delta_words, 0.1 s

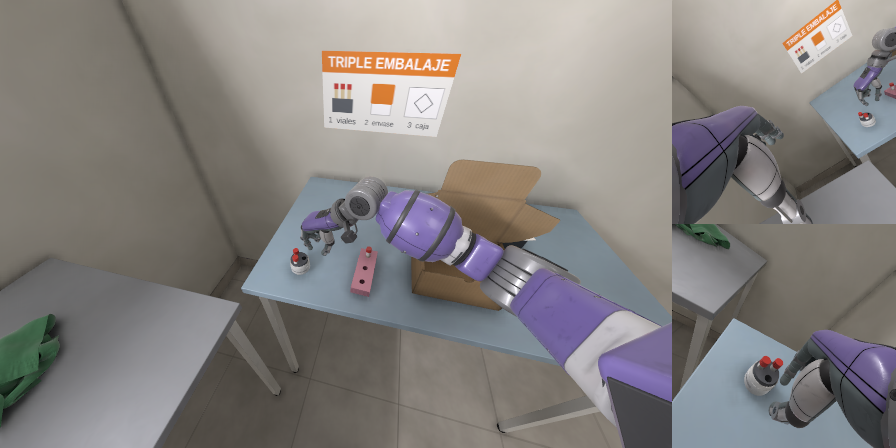R -50 447 396, -5 100 3, -91 -6 41, 14, tips 15 27 124, 15 67 125, 6 43 74, -10 40 66. L -428 177 131, 5 97 25, -22 26 -94, 96, tips 15 12 123, 21 -106 124, 4 -106 125, -13 -107 122. Base. Camera 530, 0 67 74, 100 0 0

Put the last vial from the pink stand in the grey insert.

R right 56 down 1 away 11 tipnear 1 cw 8 tipright 1 open 1t499499500i500501500m500500500r500501500 L right 0 B500500500
